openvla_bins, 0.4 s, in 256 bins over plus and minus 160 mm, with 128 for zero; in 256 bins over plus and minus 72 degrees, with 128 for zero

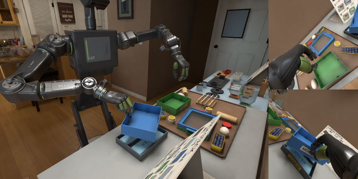R -29 112 695, 45 86 22, 84 -32 -44, 0, tips 15 41 123, 23 55 125, 6 55 126, -10 42 56, -22 42 51. L 271 -71 901, -5 89 45, -60 -39 70, 16, tips 15 -31 124, 24 -62 126, 6 -63 125, -10 -40 66, -21 -39 60. Base. Camera 512, 0 -92 -40

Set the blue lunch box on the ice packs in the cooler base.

138 137 141 128 158 141 1 128 128 128 128 128 128 128 128 128 128 128 128 128 128 128 128 128 128 128 128 128 44 128 128 128 128 128 128 128 128 128 128 128 128 128 128 128 128 128 128
